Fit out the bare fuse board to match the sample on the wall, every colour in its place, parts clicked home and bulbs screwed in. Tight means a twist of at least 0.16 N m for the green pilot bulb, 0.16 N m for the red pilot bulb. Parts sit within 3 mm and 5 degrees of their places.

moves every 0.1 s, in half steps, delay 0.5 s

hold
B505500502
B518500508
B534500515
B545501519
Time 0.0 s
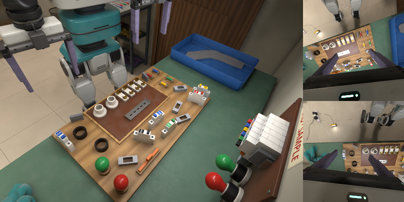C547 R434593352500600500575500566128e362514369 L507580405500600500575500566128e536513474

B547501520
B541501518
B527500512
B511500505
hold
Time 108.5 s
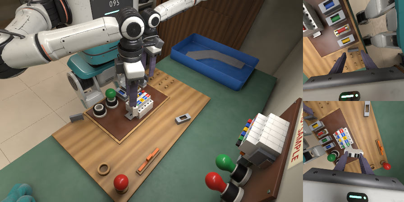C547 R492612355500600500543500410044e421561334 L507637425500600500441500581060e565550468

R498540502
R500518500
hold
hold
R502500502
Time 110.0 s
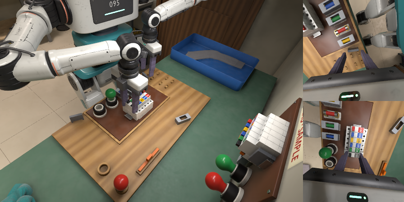C547 R491633360500600500577500437044e420570334 L507637425500600500441500581060e565550468

R500528498 L502504498
R500520498 L502512498
R500510498 L500520498
R500502498 L500526498
R500498498 L502526498
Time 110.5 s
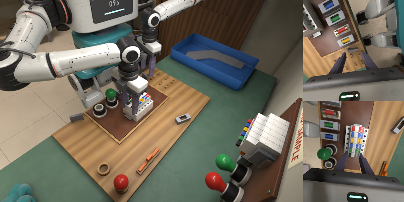C547 R490635360500600500577500437044e420571334 L506637426500600500441500581060e565550468

R500496498 L502516498
hold
hold
R500500500
hold
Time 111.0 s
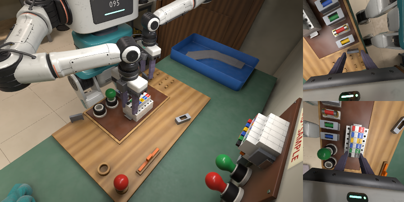C547 R490635360500600500577500437044e420571334 L506643425500600500441500581060e565553467

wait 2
R500500500500500500510 L500502500500500500460
R500500500500500500509 L500500500500500500460
L500500500500500500460
L500500500500500500460
L500500500500500500490
L500500500500500500490
R500498500 L500500500500500500490
R500484500 L500486500
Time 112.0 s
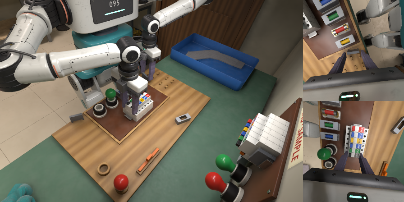C547 R490635360500600500577500437044e420571334 L506643425500600500441500581049e565553467

R500466498 L500468498
R499452494500498500500 L500448488500496500500
R500448488500498500503 L503432471500494500500
R499456462500494500500 L506440442500490500500
R498468431500488500500 L508462415500484500500
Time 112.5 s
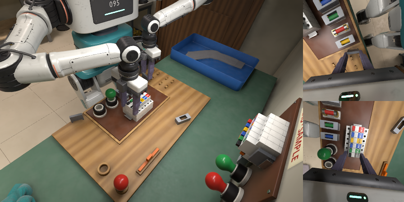C547 R491634360500600500577500437053e420570334 L506642425500600500441500581047e565553467

R498482407500484502500 L509486399500482500500
R498492397500484500500 L510506395500482500500
R498498395500484500500 L512520396498482500500
R498502395500484500500 L512528403498482498500e463520441
R498504395498482500500 L510532427498486498500e470516456
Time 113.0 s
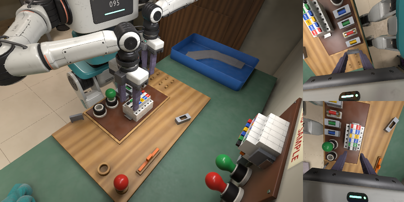C547 R490622352500600500581500441056e418565333 L508628413500600500435500576047e562546464

R498502395498482500500 L505534459498492498500
R500502396498482500500 L503524481
R500504396498482498500
R499510399496484499500
R500518407496486501500
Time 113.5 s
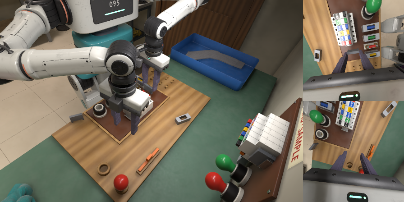C547 R490621324500600501589501454056e417565333 L510633388500600501423499564047e553551448

R502526431498488500500
R501530461
R501522484
R501508494496498499500
hold
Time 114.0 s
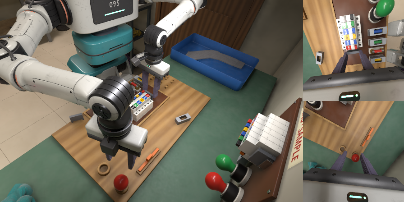C547 R489623296500600501595501468056e426565335 L511636386500600500423500563047e552553446

R500500500500500500500
hold
hold
hold
hold
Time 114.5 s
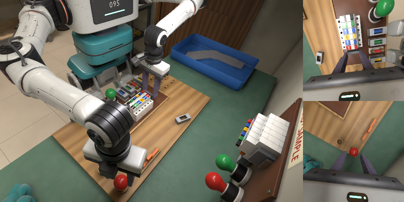C547 R490627291500600500596500472056e429566335 L511636386500600500423500563047e552553446

L497502496
L495504493
L492506491
L493508493
L497512496
L500516498
L500516498
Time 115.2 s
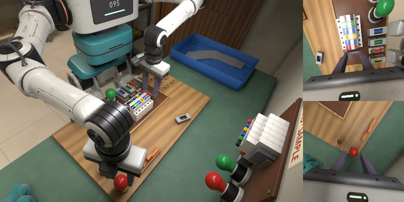C547 R490627291500600500596500471056e429566335 L510636385500600500423500563047e551553445

L500512500
L500506500
hold
hold
L500510500
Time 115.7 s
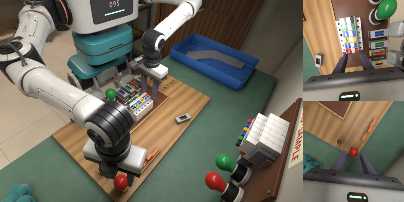C547 R490627291500600500596500471056e429566335 L509639384500600500423500563047e550555444

L500520500
L500524500
R502504500 L500530500
R504516497 L500532500500500500500
R504528497 L500530500
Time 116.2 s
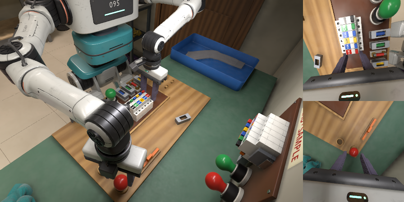C547 R490627291500600500596500471056e429566335 L509640384500600500423500563047e550556444

R503538495 L500520500
R501542496 L500510500
R502540498 L500504500
R502532500 L500498500
R500518500
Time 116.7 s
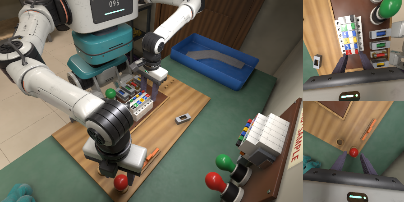C547 R490629291500600500596500471056e430567335 L509641384500600499423500563047e551556444

hold
hold
hold
R500500500500500500495 L500498500500500500510
hold
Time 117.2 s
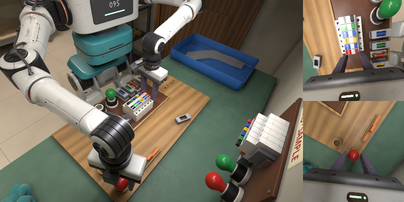C547 R490639291500600500596500471056e430571336 L509641384500600500423500563047e551556444

hold
R500500500500500500495
hold
R500500500500500500495
hold
R500500500500500500495
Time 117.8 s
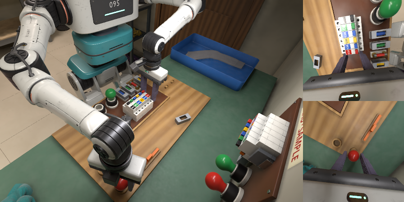C547 R490639291500600500596500471051e429571336 L509641384500600499423500563057e551556444

hold
hold
R500498500 L500496500
R500484500 L500482500
R500466500 L500464500
R500450502500498500500 L500442502
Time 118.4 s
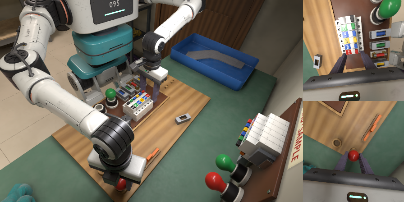C547 R490639291500600500596500471043e430571336 L509641384500600500423500563057e551556444

R498444511500494500500 L502428500
R486450535500480500500 L507438495502502500500
R474460559500464500500 L520458486502506500495
R463474579500450502500 L544482472500514500500
R460486594502442502500 L568502458500522500500
R458494599502440502500 L581520451500526500495
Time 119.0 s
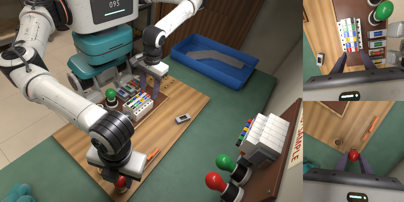C547 R490631291500600500596500472043e429567335 L509631384500600499423500563057e551550446

R458496599504440501500e436494503 L582530447500526500500
R457496601504438501500e442494504 L584536447500528498495e486532480
R459494601502438502500 L583538449500528498500e479530475
R458496599502440502500 L577542450498526498495
R458496599502440502500 L567548456498522498500
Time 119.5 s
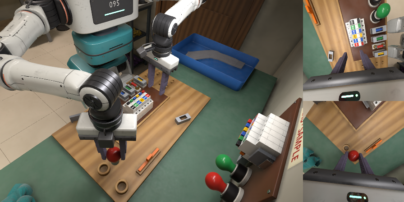C547 R482622310500600498599500513043e408566333 L521625377500600500431500572048e551552445

R458496599502438502500 L545544470498514498500
R458498599502438502500 L524536484498508498500
R460506596502442502500 L509520492
R462514588502448502500
R474524561504464501500
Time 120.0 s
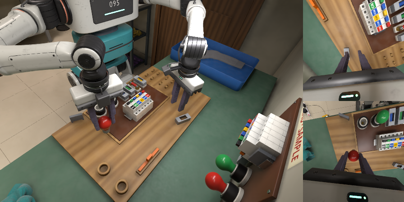C547 R470621337500600499577501564043e395565334 L543635363499600501451499587038e544562437

R487528531504480501500
R496520511
R499506504500498500500
R500500502
hold
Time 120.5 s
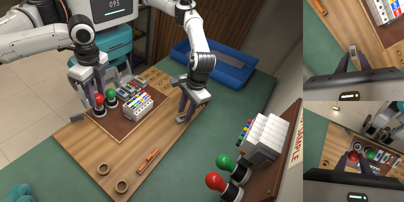C547 R460622361500600499534501594043e390566336 L547641360500600500456500590038e542565435

hold
R500504498
R502506498
R502512500
R500516500
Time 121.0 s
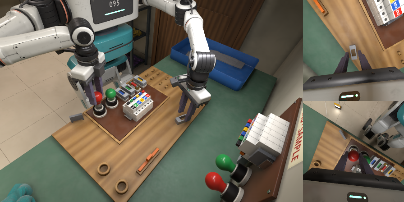C547 R459626364500600500529500596043e389567336 L547641360500600500456500590038e542565435

R500520500
R500522500500508500500
R500514500500548500500e498500500
R500506500500592500500e500492500
R502504500500612500500
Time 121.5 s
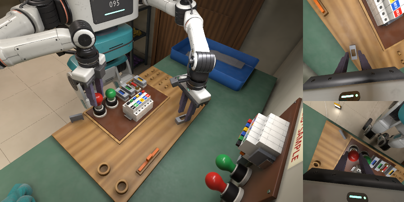C547 R459628363500600500529500596043e389568336 L547641360500600500456500590038e542565435

R500504500500616500500
R500504500500618498500
R502504500500618500500
R502504500500618500500
R502504500500618498500e498496500
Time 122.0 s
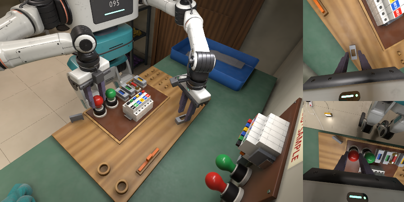C547 R459631363500600500576500565043e389568336 L547641360500600500456500590038e542566435

R502504500500616498500
R502504500500616498500
R502504500500618498500
R502504500500618498500
R502504500500618498500e496500501
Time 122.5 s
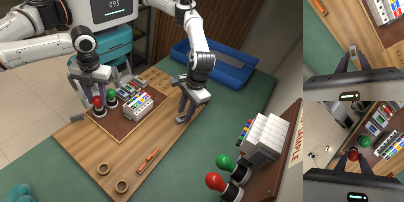C547 R458631363500600500593500463043e389569336 L547641360500600500456500590038e542565435

R502504500500618498500
R502504500500616500500
R502504500500616500500e502498500
R502504500500618500500
R502504500500618500500
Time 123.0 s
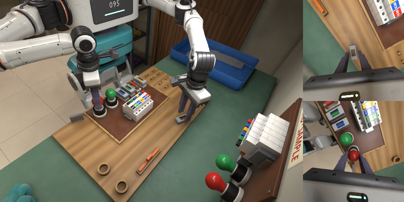C547 R458631363500600500510500400043e389569336 L547641360500600500456500590038e542565435

R502504500500618500500
R502504500500618500500
R502504500500618500500e502494500
R502504500500616500500
R502504500500616500500
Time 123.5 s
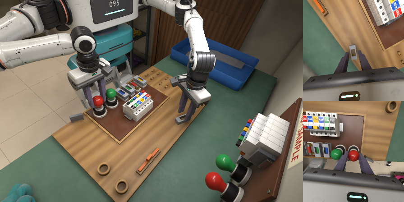C547 R458631364500600500416500446043e389569336 L547641360500600500456500590038e542565435

R502504500500610500500
R502504500500570500500
hold
R502504500500504500500
hold
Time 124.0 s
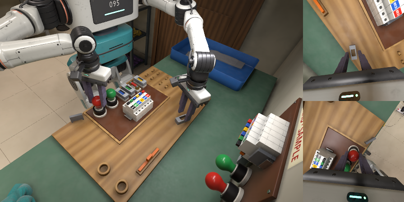C547 R459631364500600500413500549043e389568336 L547641360500600500456500590038e542565435

R500500500
hold
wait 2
R500500500500500500510
R500500500500500500509
hold
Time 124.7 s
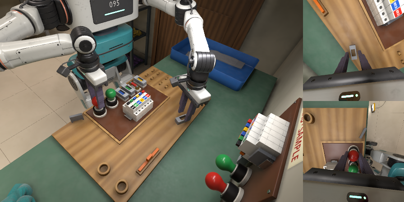C547 R459631364500600500432500574043e389569336 L547641360500600500456500590038e542565435

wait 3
R500500500500496500500
R502502500500462500500
R502504500500420500500
R500504500500396500500
R500502500500390500500
R500500500500388500500e502494500
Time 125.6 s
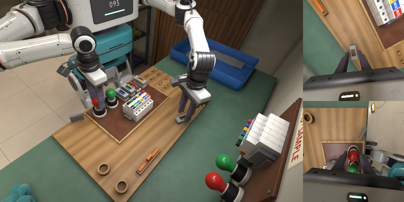C547 R459631364500600500432500573052e389569336 L547641360500600500456500590038e542565435

R500500500500388500500
R500500498500390500500
R500500500500390500500
R500500500500390498500
R500500500500388498500
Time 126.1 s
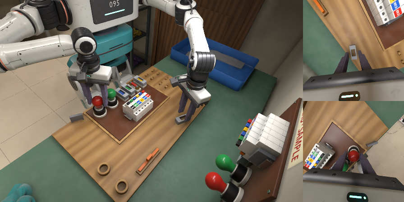C547 R459632364500600500400500491052e389569336 L547641360500600500456500590038e542565435

R500500500500388500500e500498500
R500500500500390500500
R500500500500390500500
R500500500500390500500
R500500500500388500500e502494500
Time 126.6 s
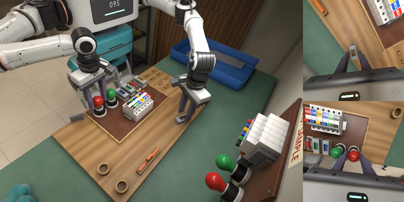C547 R459632363500600500458500409052e389570336 L547641360500600500456500590038e542565435

R500500500500388500500
R500498500500390500500
R500500500500390500500
R500502500500390500500
R500500500500390500500
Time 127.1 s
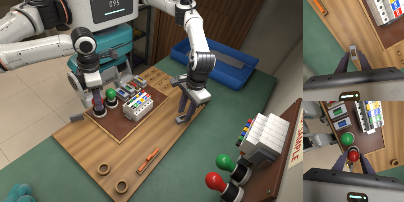C547 R459632363500600500557500418052e389569336 L547641360500600500456500590038e542565435

R500500500500388500500e500498500
R500500500500388500500
R500500500498390500500
R500500500498390500500
R500500500500390500500e500496500
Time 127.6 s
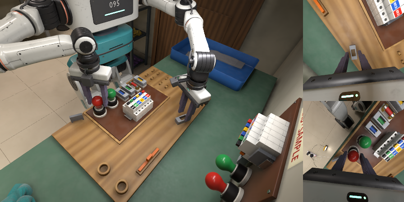C547 R459632363500600500600500507052e389570336 L547641360500600500456500590038e542565435

R500500500500392500495
R500500500500426500500
R500500500500470500500
R500500500500494500495
hold
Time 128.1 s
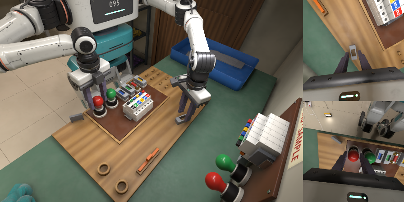C547 R459632363500600500544500590052e389570336 L547641360500600500456500590038e542565435

R500500500500502500495
hold
hold
R500500500500502500500
R500500500500538500500
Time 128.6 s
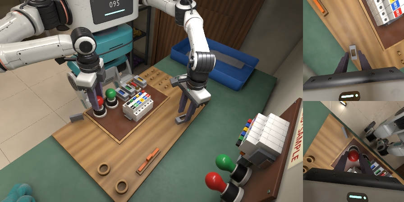C547 R459632363500600500512500599044e389570336 L547641360500600500456500590038e542565435

R500500500500582500500
R500500500500604500500
R500500500500610500500e502494500
R500500500500612500500
R500500502500612500500
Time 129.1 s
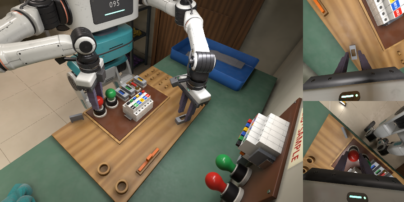C547 R459632363500600500524500597043e389570336 L547641360500600500456500590038e542565435

R500500502500610500500
R500500502502610500500
R502500502502610500500e500498500
R502500502500612500500
R502500502500612500500
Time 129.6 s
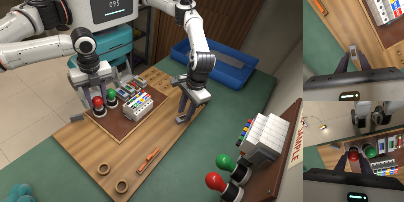C547 R459632363500600500595500531043e389570336 L547641360500600500456500590038e542565435

R502500502500612500500
R502500502500610498500e500496500
R504500501500610498500
R504500501500612498500
R504500499500612498500
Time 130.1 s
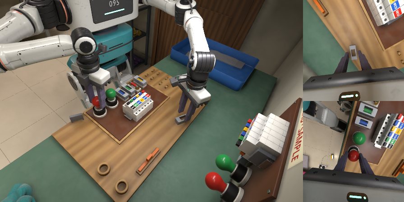C547 R458632363500600500575500434043e389570336 L547641360500600500456500590038e542565435

R504500499500610498500
R504500499500612498500e498494500
R504500499500612498500
R504500499500612498500
R504500497500612498500
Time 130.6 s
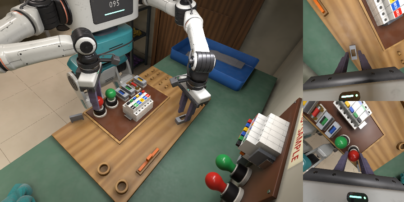C547 R458632364499600500480500402043e389570336 L547641360500600500456500590038e542565435

R504500497500610500500
R504500497500610500500e502498500
R502500498498612500500
R502500498498612500500
R502500498500608500500
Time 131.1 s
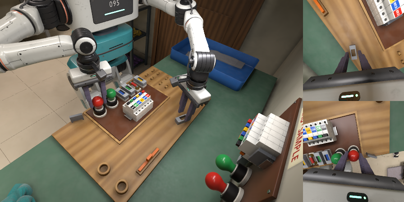C547 R458633364500600500405500468043e389570336 L547641360500600500456500590038e542565435

R502500498500574500500
R500500498500530500500
hold
hold
R500498498500500500510
